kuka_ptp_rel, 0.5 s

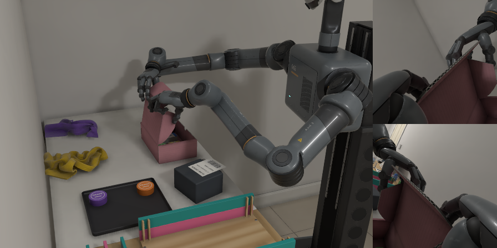R joints 42 66 -39 67 -40 65 111, 629 -256 180, 6 50 -87, 49 74 46, 71, tips 16 2 123, 27 90 125, 6 90 125, -13 40 67. L joints 47 32 -51 112 22 -53 54, 594 -96 180, 27 -40 -87, -79 43 -44, 72, tips 16 -2 123, 27 -90 125, 6 -90 125, -13 -40 67. Torso joints 587. Base. Camera 723 1223 736, -14 -90 -41, -99 16 0

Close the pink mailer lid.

R: PTP_REL {A1 -15.38, A2 0.59, A3 10.58, A4 9.89, A5 5.17, A6 -6.22, A7 -15.68}
R: GRIP(69.2)
L: PTP_REL {A1 -7.12, A2 -1.49, A3 -4.70, A4 2.81, A5 -21.70, A6 3.89, A7 0.51}
L: GRIP(68.6)
L: SET_thumb({thumb_x 0.5, thumb_y -1.0, thumb_z -0.2})
